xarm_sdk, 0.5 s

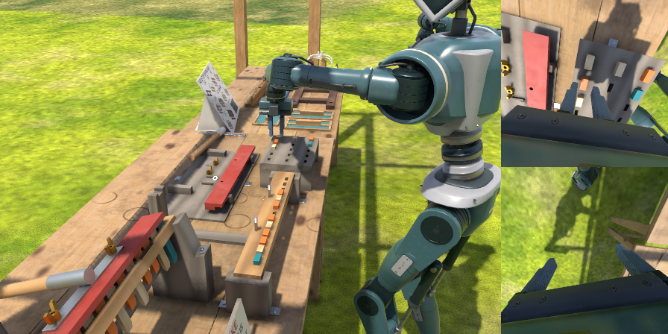R 267 -381 266, -1 0 -100, 64 77 -1, 110. L 555 115 131, 0 -1 -100, -87 -49 1, 26. Base. Camera -401 1260 703, 62 -66 -43, -73 -68 -3
right.set_servo_cartesian([266.6, -380.9, 265.9, -179.6, -0.2, 140.3])
right.set_gripper_position(850)
left.set_servo_cartesian([554.8, 115.3, 131.3, 179.6, -0.3, -60.5])
left.set_gripper_position(201)
base.move(0.0, 0.0, 0.0)

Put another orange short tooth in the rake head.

right.set_servo_cartesian([266.5, -381.1, 265.9, -179.6, -0.2, 140.3])
left.set_servo_cartesian([554.8, 117.4, 120.3, 179.8, -0.6, -60.5])
base.move(-0.2, 0.0, 0.0)
